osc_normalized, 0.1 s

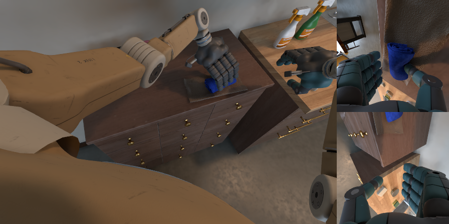R 717 -215 1094, 60 21 -77, 65 43 63, 57, tips 0 -43 181, 43 40 184, 14 40 184, -14 40 184, -43 40 184. L 653 40 1007, -4 -58 -81, 55 67 -50, 68, tips 0 48 181, 43 -46 185, 14 -46 185, -14 -46 185, -43 -46 185. Camera 82 27 1612, 44 21 -87, 43 -90 0

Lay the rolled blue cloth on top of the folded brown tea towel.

[0.000, 0.000, 0.000, 0.000, 0.000, 0.000, 0.26, 0.000, 0.000, 0.000, 0.000, 0.000, 0.000, 0.000, 0.000, 0.000, 0.000, 0.000, 0.000, 0.000, 0.000, 0.000, -0.006, 0.000, 0.010, 0.000, 0.000, 0.000, -0.15, 0.000, -0.006, 0.000, 0.000, 0.000, 0.000, 0.000, 0.000, 0.000, 0.000, 0.000, 0.000, 0.000, 0.000, 0.000]
